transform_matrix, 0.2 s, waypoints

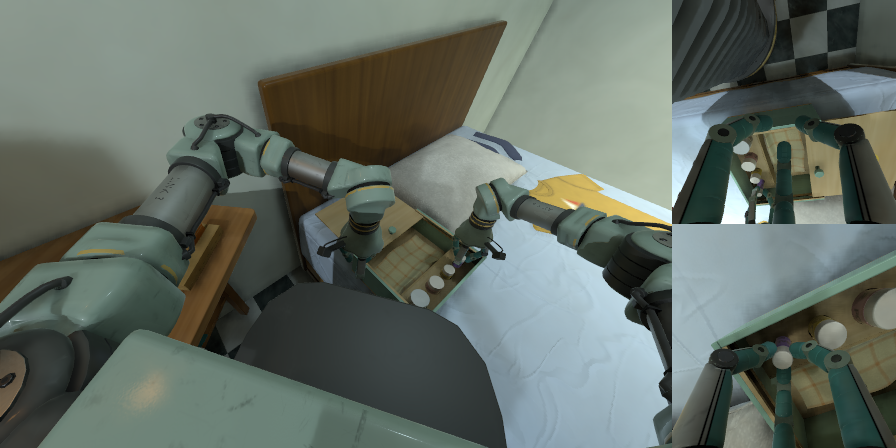R 564 -264 593, -11 -7 -99, 1 100 -7, 18, tips 0 -18 146, 14 8 146, -15 8 146. L 387 42 719, 0 0 -100, 28 96 0, 30, tips 0 23 147, 20 -12 147, -20 -11 147. Base. Camera 100 20 1208, 62 17 -77, 26 -96 0
right matrix: -0.994 0.014 -0.111 0.564 0.022 0.997 -0.068 -0.264 0.110 -0.070 -0.992 0.593; gripper: 0.018; thumb: 0.000 -0.018 0.146; index: 0.014 0.008 0.146; middle: -0.015 0.008 0.146
left matrix: -0.961 0.275 0.003 0.387 0.275 0.961 0.000 0.042 -0.003 0.000 -1.000 0.719; gripper: 0.030; thumb: 0.000 0.023 0.147; index: 0.020 -0.012 0.147; middle: -0.020 -0.011 0.147
base: 0.000 0.000 0.000

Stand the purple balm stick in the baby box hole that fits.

right matrix: -0.994 0.014 -0.110 0.566 0.022 0.997 -0.068 -0.264 0.109 -0.070 -0.992 0.585; gripper: 0.003; thumb: 0.000 -0.010 0.143; index: 0.003 0.000 0.141; middle: -0.005 0.003 0.141
left gripper: 0.031; thumb: 0.000 0.024 0.147
